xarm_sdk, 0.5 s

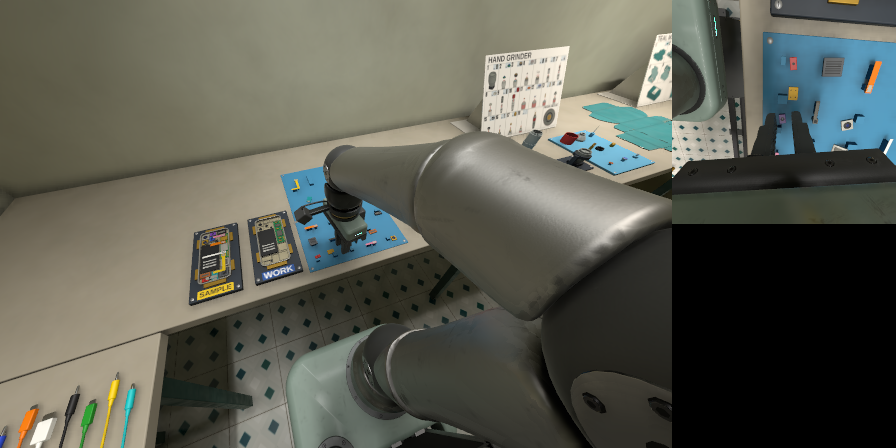R 299 3 32, 0 0 -100, 99 16 0, 18. Camera 5 124 485, 61 -22 -76, -33 -94 0
arm.set_servo_cartesian([299.3, 3.3, 32.2, 179.9, -0.2, 99.0])
arm.set_gripper_position(138)

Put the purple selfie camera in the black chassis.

arm.set_servo_cartesian([297.3, -2.4, 23.8, 179.9, 0.0, 99.2])
